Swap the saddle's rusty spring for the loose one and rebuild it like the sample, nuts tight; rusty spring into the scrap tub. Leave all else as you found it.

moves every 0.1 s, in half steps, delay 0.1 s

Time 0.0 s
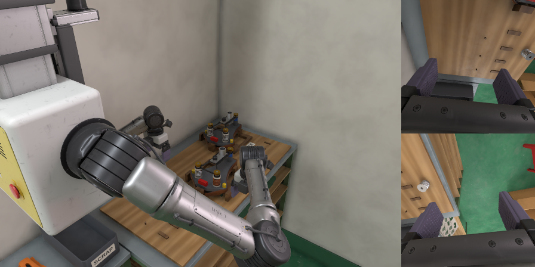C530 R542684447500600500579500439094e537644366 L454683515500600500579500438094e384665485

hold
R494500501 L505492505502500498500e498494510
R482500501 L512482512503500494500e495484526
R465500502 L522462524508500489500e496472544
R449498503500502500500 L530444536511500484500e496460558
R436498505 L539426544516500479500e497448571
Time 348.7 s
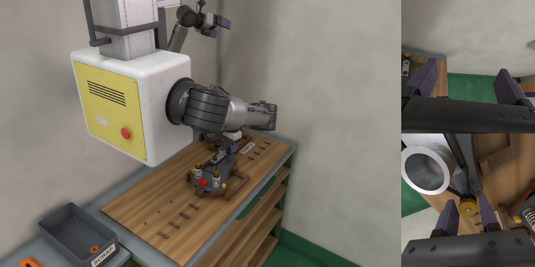C530 R536708563500600500428500569036e557625493 L525571597583539540556451433094e448625572

R500500500500392500500e501490504
R502500500500430500500
R500498502500472500500
hold
R500500498500500500480
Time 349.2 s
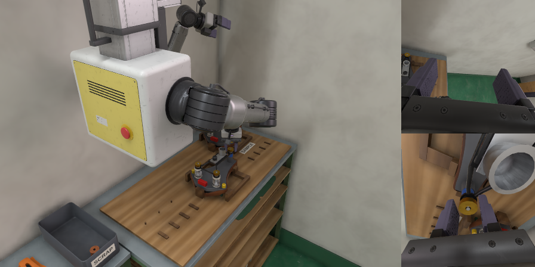C530 R536708563500600500400500504036e557623494 L525571597583539540556451433094e448625572

hold
hold
hold
hold
hold
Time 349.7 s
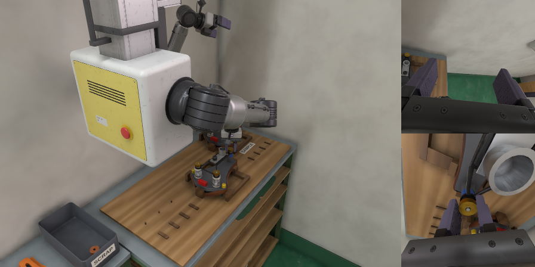C530 R536708563500600500400500504027e557623494 L525571597583539540556451433094e448625572

R500500500
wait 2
R500500500500546500500
R500500500500592500500
R500500500500616500500e498506498
R500500500500618500500
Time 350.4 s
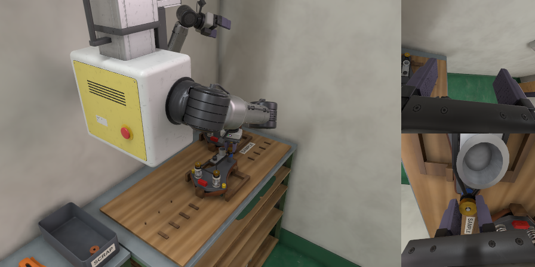C530 R536708563500600500410500543027e557624493 L525571597583539540556451433094e448625572

R500500500500618500500
R500500500500618500500e501508496
R500500500500618500500
R500500500500618500500
R500500500500618500500e499508496
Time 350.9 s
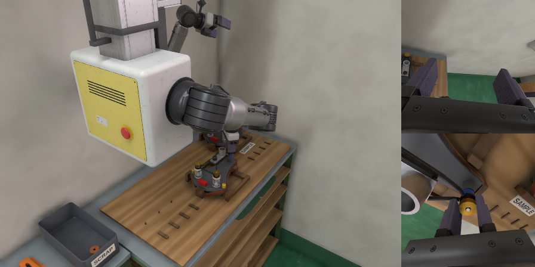C530 R536708563500600500492500600027e557626492 L525571597583539540556451433094e448626572

R500500500500618500500
R500500500500618500500
R500500500500620500500e497510495
R500500500500618500500
R500502500500618500500
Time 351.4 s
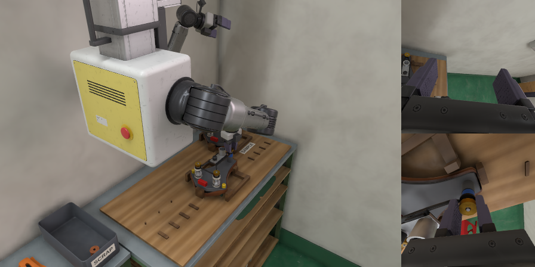C530 R536708563500600500583500556027e556629491 L525571597583539540556451433094e448625572

R500502500500618500500e497512495
R500500500500618500500
R500500500500618500500
R500500500500618500500e497512493
R500500500500618500500
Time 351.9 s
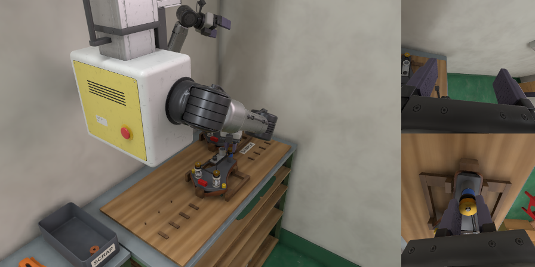C530 R536708563500600500590500457027e555632489 L525571597583539540556451433094e448625572

R500500500500618500500
R500500500500612500500
R500500500500602500500e495510495
R500500500500592500500
R500500500500582500500
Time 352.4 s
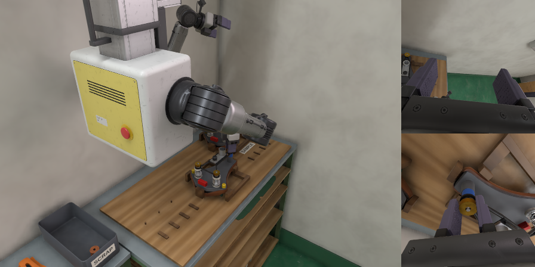C530 R536708563500600500516500401027e554636488 L525571597583539540556451433094e448625572

R500500500500574500500
R500500500500566500500
R500500500500554500500e498504500
R500500500500544500500
R500500500500528500500
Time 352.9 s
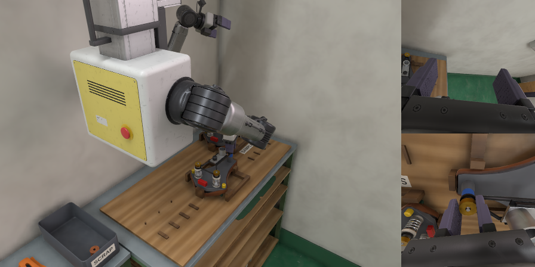C530 R536708563500600500461500408027e553638487 L525571597583539540556451433094e448625572

hold
hold
R500500500500504500510
hold
hold
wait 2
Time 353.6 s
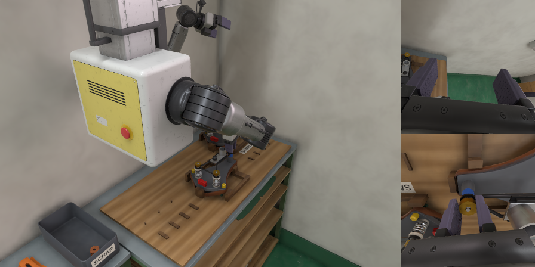C530 R536708563500600500454500411029e553638487 L525571597583539540556451433094e448625572

hold
R500500500500502500500
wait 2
R500486500
R500468500500498500540
R500452498500490500540
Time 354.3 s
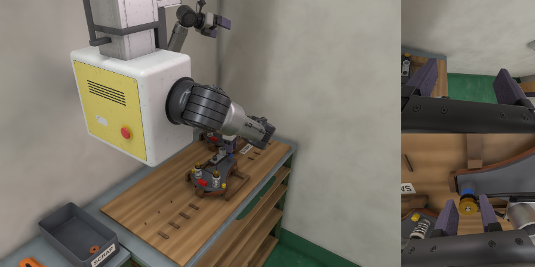C530 R536707563500600500452500412037e553638486 L525571597583539540556451433094e448625572

R497446493500482500540
R489438482500472500540
R483436469500464500540e544476483
R474440455498460500536e545476478
R468450443498460500500e541484473
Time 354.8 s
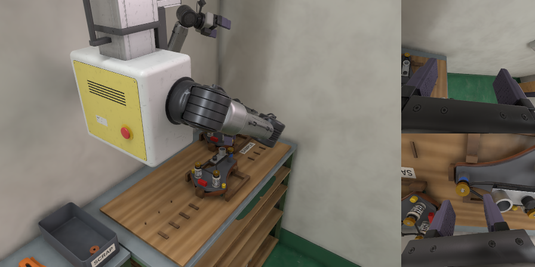C530 R534693560500600501469501405053e561634483 L525571597583539540556451433094e448625572

R461464436500460500500e536492468
R462474430500460502500
R460482430498460502500
R458490427498460500500
R456496427500460500500
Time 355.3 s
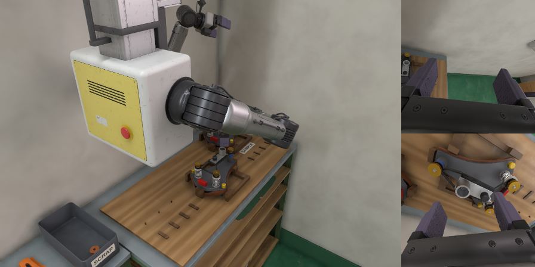C530 R526684545500600501501501400080e570631476 L525571597583539540556451433094e448625572

R459496425500460500500e518500477
R461498426498462500500
R460496428498460500500
R459498432498460502500
R463498436500460502500
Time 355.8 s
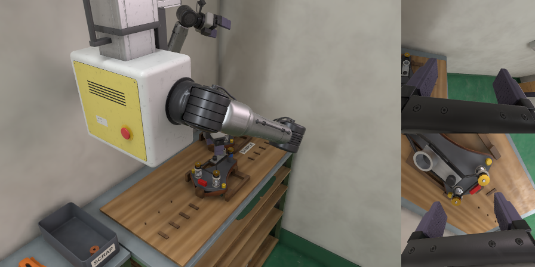C530 R514682525501600500539500408080e575632470 L525571597583539540556451433094e448625572

R467498445500462500500
R476498455500462500500e504492499
R483498469498468500500
R489498480498474500500
R494500491
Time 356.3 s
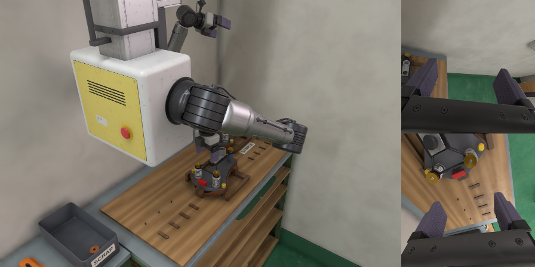C530 R507682511500600500567500426080e576632468 L525571597583539540556451433094e448625572

hold
R500500500500500500500
hold
hold
hold
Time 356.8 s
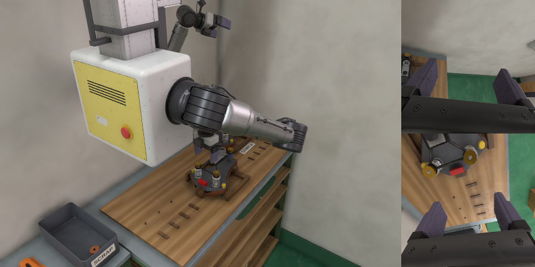C530 R506682510500600500572500431080e576631468 L525571597583539540556451433094e448625572

hold
hold
hold
hold
hold
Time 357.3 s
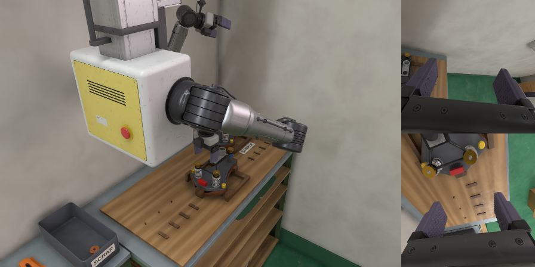C530 R506682510500600500572500430080e576631468 L525571597583539540556451433094e448625572

done
